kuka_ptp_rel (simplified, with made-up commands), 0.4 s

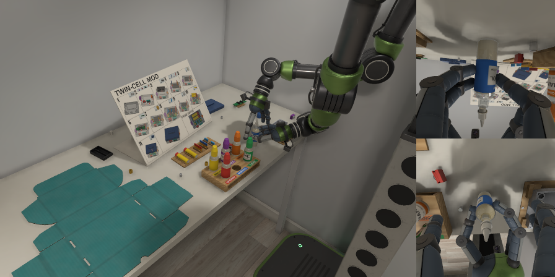R joints -26 1 84 38 -74 106, 418 9 907, -3 -3 -100, 7 -100 3, 126, tips 0 -76 146, 12 74 147, -12 74 147. L joints -66 9 44 -58 -99 27, 412 8 877, 89 15 -42, -17 99 1, 25, tips 0 21 145, 12 -21 146, -12 -21 147. Torso joints 829. Base. Camera -121 891 1545, 55 -61 -57, -73 -69 3

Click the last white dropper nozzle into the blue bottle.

R: PTP_REL {A1 0.48, A2 1.56, A3 -7.54, A4 1.96, A5 3.50, A6 -6.13}
L: GRIP(10.0)
